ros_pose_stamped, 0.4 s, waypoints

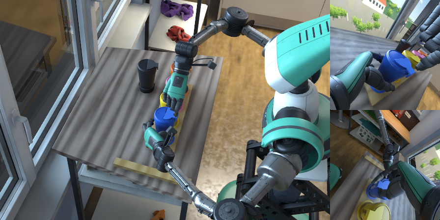R 460 44 194, 0 0 -100, 8 100 0, 27, tips 15 18 124, 15 76 125, 6 44 74, -10 41 66, -22 39 60. L 509 55 86, -23 -88 -42, -97 26 0, 85, tips 15 2 125, 24 -98 126, 7 -98 125, -10 -40 66, -21 -39 59. Base. Camera 312 1131 1333, 12 -68 -72, -97 -23 5
right_pose: {position: {x: 0.4604, y: 0.0444, z: 0.1937}, orientation: {x: 0.038, y: 0.999, z: 0.000, w: 0.000}}
right_gripper: {position: 0.0273}
right_thumb: {thumb_x: 0.0150, thumb_y: 0.0176, thumb_z: 0.1243}
right_index: {index_x: 0.0153, index_y: 0.0762, index_z: 0.1253}
right_middle: {middle_x: 0.0063, middle_y: 0.0436, middle_z: 0.0744}
right_ring: {ring_x: -0.0096, ring_y: 0.0407, ring_z: 0.0658}
right_little: {little_x: -0.0215, little_y: 0.0393, little_z: 0.0598}
left_pose: {position: {x: 0.5088, y: 0.0551, z: 0.0858}, orientation: {x: 0.513, y: -0.668, z: 0.328, w: 0.427}}
left_gripper: {position: 0.0850}
left_thumb: {thumb_x: 0.0154, thumb_y: 0.0022, thumb_z: 0.1249}
left_index: {index_x: 0.0236, index_y: -0.0980, index_z: 0.1258}
left_middle: {middle_x: 0.0065, middle_y: -0.0976, middle_z: 0.1252}
left_ring: {ring_x: -0.0098, ring_y: -0.0400, ring_z: 0.0658}
left_little: {little_x: -0.0214, little_y: -0.0393, little_z: 0.0592}
base: {forward: 0.0000, left: 0.0000, turn_left: 0.000}

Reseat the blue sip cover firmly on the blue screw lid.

right_pose: {position: {x: 0.4606, y: 0.0444, z: 0.1937}, orientation: {x: 0.038, y: 0.999, z: 0.000, w: 0.000}}
right_gripper: {position: 0.0278}
right_thumb: {thumb_x: 0.0150, thumb_y: 0.0175, thumb_z: 0.1247}
right_index: {index_x: 0.0152, index_y: 0.0764, index_z: 0.1253}
right_middle: {middle_x: 0.0059, middle_y: 0.0436, middle_z: 0.0745}
right_ring: {ring_x: -0.0096, ring_y: 0.0402, ring_z: 0.0654}
right_little: {little_x: -0.0215, little_y: 0.0393, little_z: 0.0600}
left_pose: {position: {x: 0.5071, y: 0.0487, z: 0.0830}, orientation: {x: 0.514, y: -0.668, z: 0.328, w: 0.427}}
left_gripper: {position: 0.0493}
left_thumb: {thumb_x: 0.0155, thumb_y: -0.0110, thumb_z: 0.1245}
left_index: {index_x: 0.0236, index_y: -0.0797, index_z: 0.1256}
left_middle: {middle_x: 0.0065, middle_y: -0.0815, middle_z: 0.1252}
left_ring: {ring_x: -0.0098, ring_y: -0.0401, ring_z: 0.0659}
left_little: {little_x: -0.0212, little_y: -0.0393, little_z: 0.0593}
base: {forward: -0.0001, left: 0.0001, turn_left: 0.000}
